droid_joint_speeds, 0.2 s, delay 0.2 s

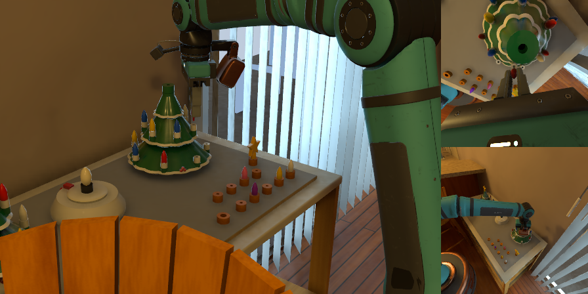R joints 5 15 89 0 76 109, 800 -67 145, 0 0 -100, 91 -42 0, 12. Camera -260 656 613, 73 -55 -40, -59 -80 2

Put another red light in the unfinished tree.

[0.00, -0.01, 0.01, 0.00, 0.00, 0.00, 0.92]
